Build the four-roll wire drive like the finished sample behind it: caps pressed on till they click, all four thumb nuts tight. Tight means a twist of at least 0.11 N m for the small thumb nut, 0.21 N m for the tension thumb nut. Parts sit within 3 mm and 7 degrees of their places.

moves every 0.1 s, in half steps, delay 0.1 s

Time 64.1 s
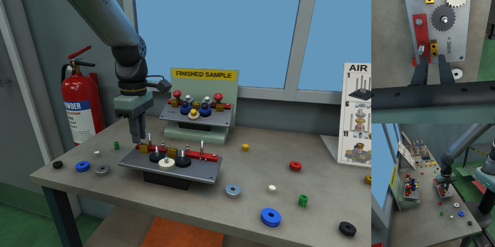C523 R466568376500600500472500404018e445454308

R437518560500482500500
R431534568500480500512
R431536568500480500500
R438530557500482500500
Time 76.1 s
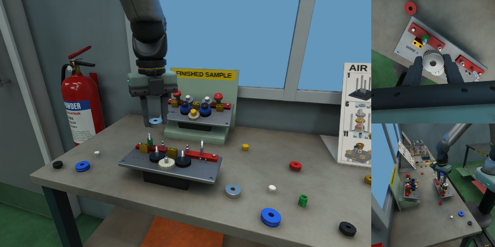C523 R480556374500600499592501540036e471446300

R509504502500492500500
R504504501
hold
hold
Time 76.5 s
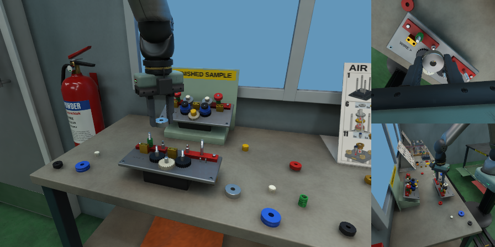C523 R483557374500600499589501546036e473447301

R500500500
hold
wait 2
R500510500
R499522498
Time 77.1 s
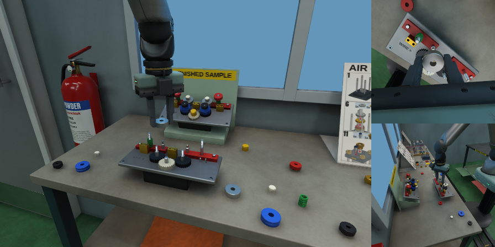C523 R483557374500600499589501546036e473447301

R499536498502500499500
R500546500
R502544499
R502532499
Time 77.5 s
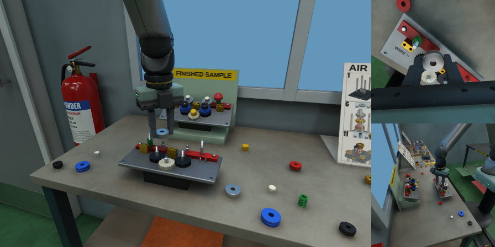C523 R483566374500600499589500546036e474449304

R499528498
R500528500
R500524500
R500516500
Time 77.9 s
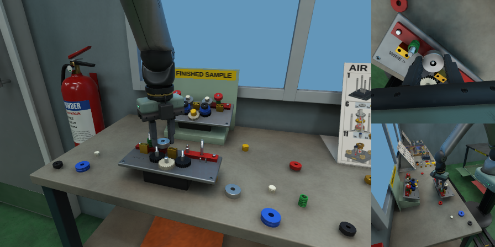C523 R483573374500600499589500546036e474452308

R500508500
hold
hold
R500500500500500500514
R500500500500500500507
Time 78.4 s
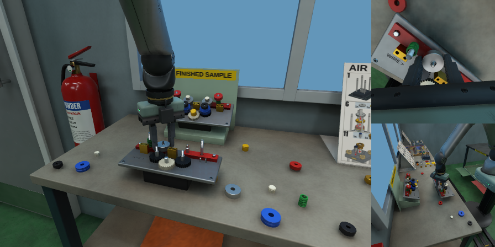C523 R483574374500600500589500546036e474453309

hold
hold
R500498500
R500486500
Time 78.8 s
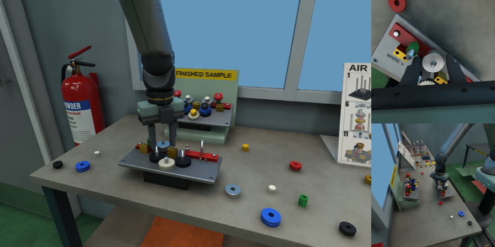C523 R483574374500600500589500546043e474453309

R500470500
R500446500
R498430499e485472465
R489432499500504500500
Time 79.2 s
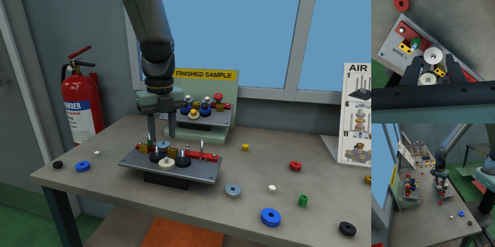C523 R483565374500600500589500546043e474450306

R477448500500508500508
R457480501500516500500
R435510498500526500500
R417530499500532500500
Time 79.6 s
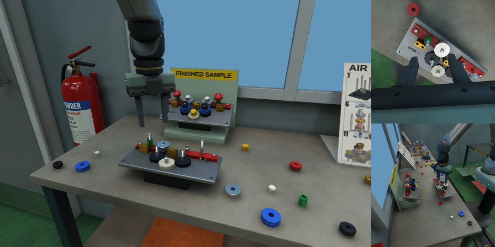C523 R476557374500600500593500537051e469446300

R410538496500534500500
R408540497500534500500
R408540497500536500500
R408540497500536500500
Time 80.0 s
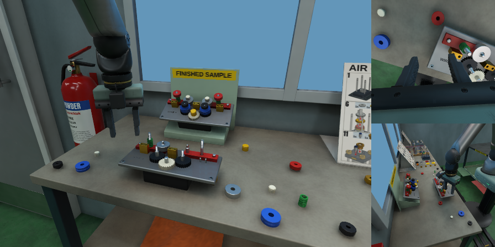C523 R456565373500600500599500512051e460448303

R410538496500536500500
R415536497500534500500
R419532498502530501500
R433528497502524501500
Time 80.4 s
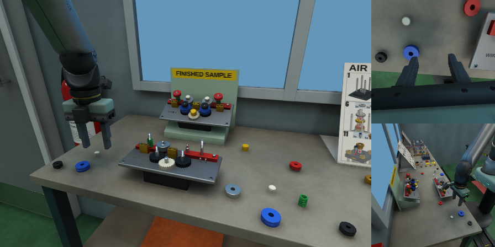C523 R436574372500600500599500485051e448452307

R450522497500520500500
R467516498500514500500
R480508501500508500500
R492502500
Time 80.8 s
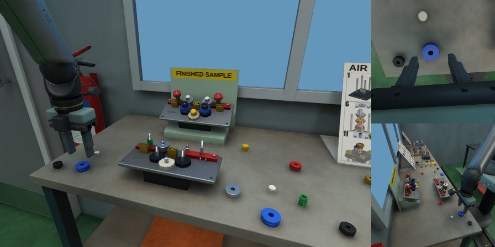C523 R426578372500600500596500472051e441456308

hold
hold
hold
R500514500
R500528500
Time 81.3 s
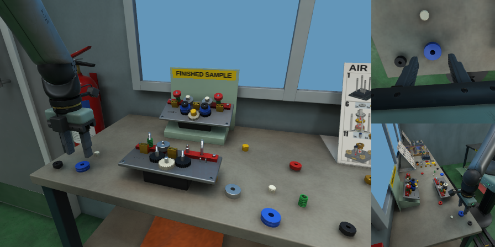C523 R426578372500600500596500471051e440456308

R499540502
R499544502
R500536500
R499522498
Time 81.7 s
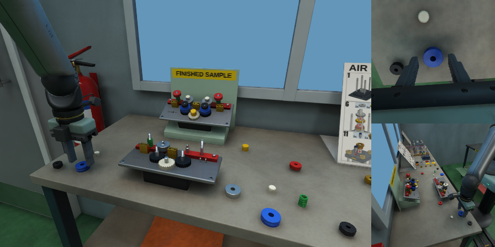C523 R426586372501600500596500471051e438460313

R499510498
hold
hold
R500500500501500502481
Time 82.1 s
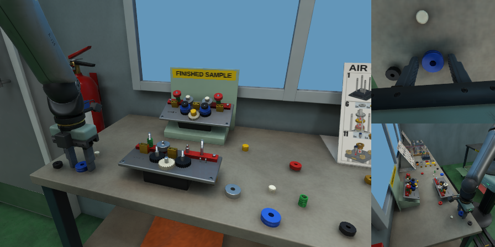C523 R426589372500600500596500471051e438462314

hold
hold
hold
hold
hold
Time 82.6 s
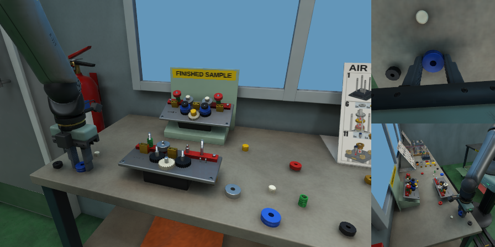C523 R426589372500600500596500471036e439462314

R506486500
R516470498
R544456495
R570450490
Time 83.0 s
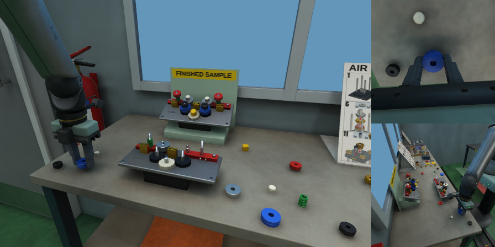C523 R428585371500600501596501471036e440460313

R588452488
R596456488
R600458487
R600456487
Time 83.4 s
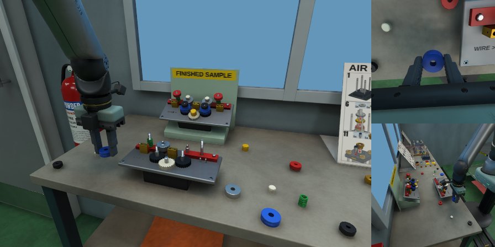C523 R448575369499600501596501471036e451452307

R598458487
R594460488
R584468489
R572476490500502500500
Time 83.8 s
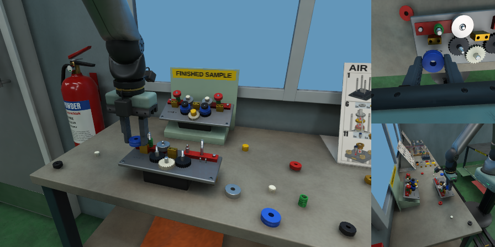C523 R470566366499600501596501471036e461446300

R552488493
R534498495
R516504500
R506504500
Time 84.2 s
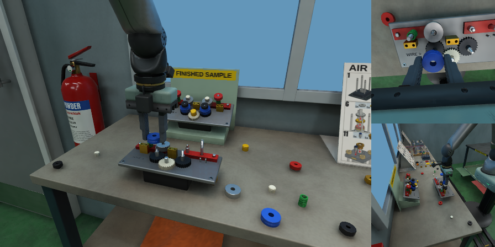C523 R480564365499600501595501470036e466445298

R502502499
hold
R500500500
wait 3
R498508501
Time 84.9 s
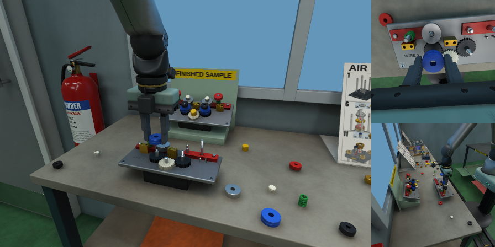C523 R480564365499600501595501470036e467445299

R498518499498500501500
R499522498
R500522500
R500526500
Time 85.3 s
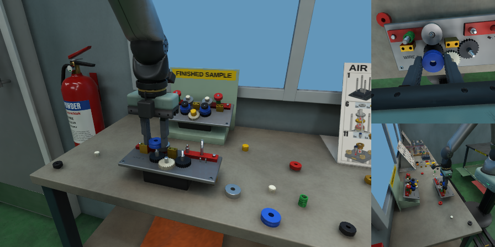C523 R480568365499600500595501470036e467446301

R500528500
R500524500
R500518500
R500510500
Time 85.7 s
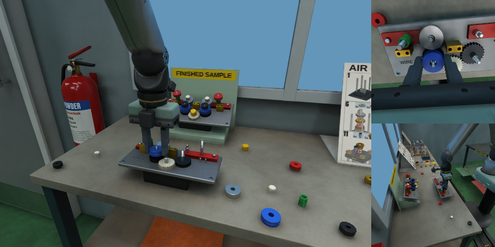C523 R480573365499600500595501470036e467449304

R500502500
hold
R500502500500500500500
R500502500500500500514
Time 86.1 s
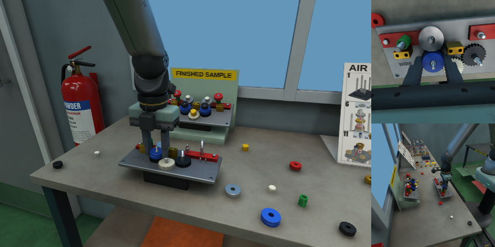C523 R480574365499600500595501470036e467449305

R500502500500500500507
hold
hold
R500496500
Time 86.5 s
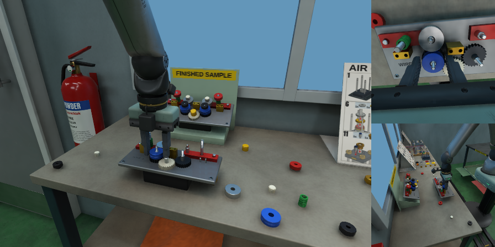C523 R480575365500600500595500470043e467449305

R500484500
R502470499
R504452499496504501500
R509444496492512502500
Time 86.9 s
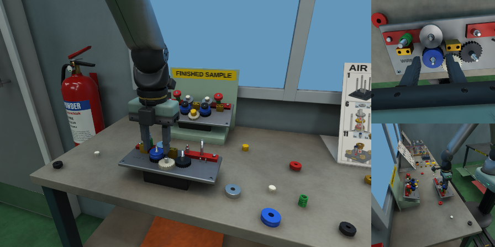C523 R480570365499600500595501470043e467448303

R524456488485528506500
R538476480476544512495e514510515
R550496477472554518500
R552506476471558522500
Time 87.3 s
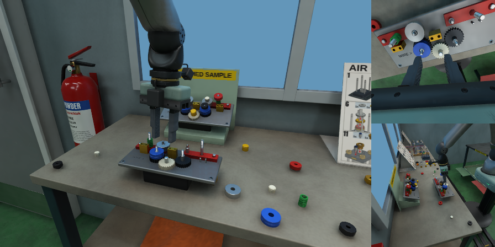C523 R487562361491599487584501446038e469447301

R552510476472560526500
R548510479475562529500
R547508482479562532500
R549508483484562535500
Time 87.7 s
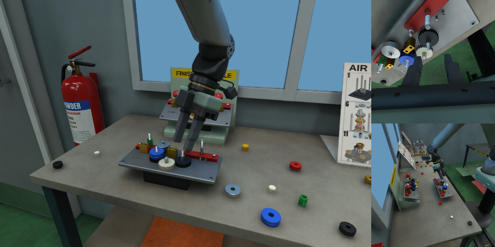C523 R498564357462590478550500414038e480454309

R550508485489560536500
R551506489493560537500
R551506491497562538500
R553506490501560537500
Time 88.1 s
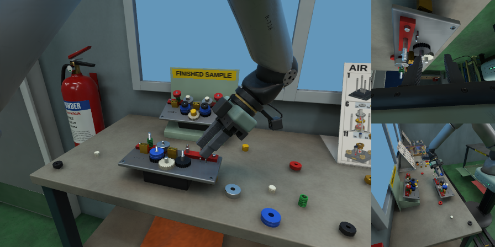C523 R509565354432574497505500400038e497461310

R554508492505560536500
R554514494509558533500
R547532496509548529500
R536552497509536520500
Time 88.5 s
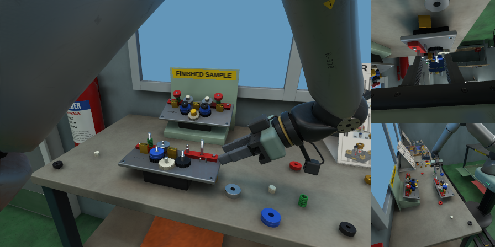C523 R521568352422553533461500408038e513467305

R520558499507522511500
R508554498e524542512
R500540500e510530516
R498524501500500500500
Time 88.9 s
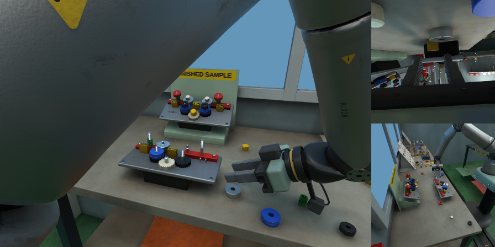C523 R525580352423546545449500414038e523477305

R500510500
R500504500
hold
hold
R493504504
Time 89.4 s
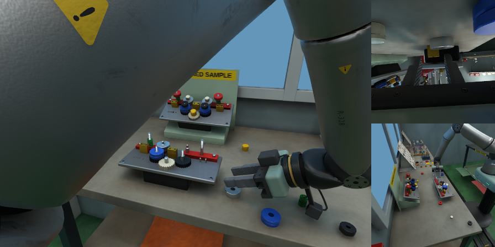C523 R525582352423545545449500414038e524479306

R484508508
R475514515
R472518518
R472516518
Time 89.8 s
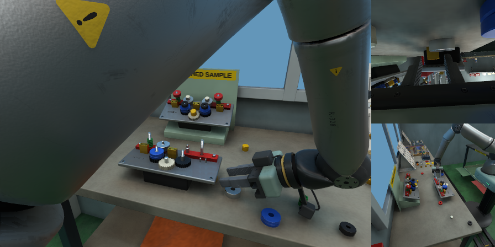C523 R522584354423546545449500414038e523480308

R477514514
R482510509
R489506505
R497502503
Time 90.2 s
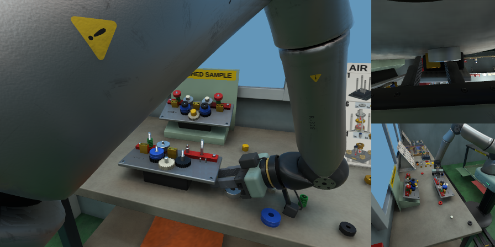C523 R516587357423546545449500414038e522481310

hold
R500500500500500500478
hold
hold
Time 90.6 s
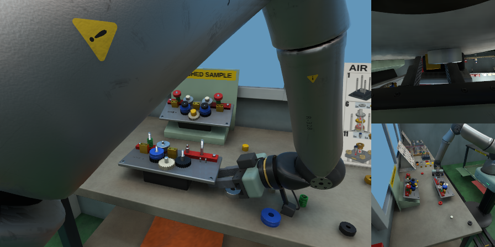C523 R516587357423546545449500414036e522481310

hold
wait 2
R510498508
R520494515
R528496522
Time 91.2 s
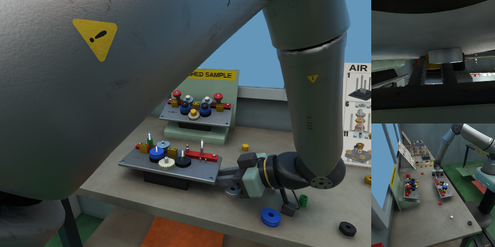C523 R516587358423546545449500414023e522482310

R536498526
R539500529
R536502526
R523504519
